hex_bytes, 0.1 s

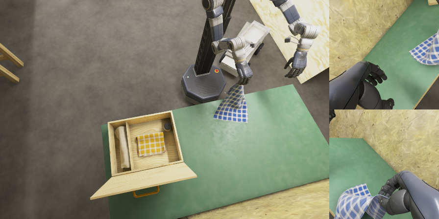R 476 938 584, 8 98 -15, 47 -17 -86, 0, tips 15 42 123, 21 57 126, 5 54 125, -12 50 121, -28 52 110. L 764 937 653, 0 100 0, 10 0 100, 46, tips 15 -16 124, 21 -77 125, 4 -77 125, -13 -78 122, -28 -80 109. Base. Camera 2060, 0 92 39, 100 0 0

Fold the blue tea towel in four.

7BD8258248027FD80EFFF80080080080080080080080080080080080080080080080080080080080080084F800800800800800800800800800800800800800800800800800800
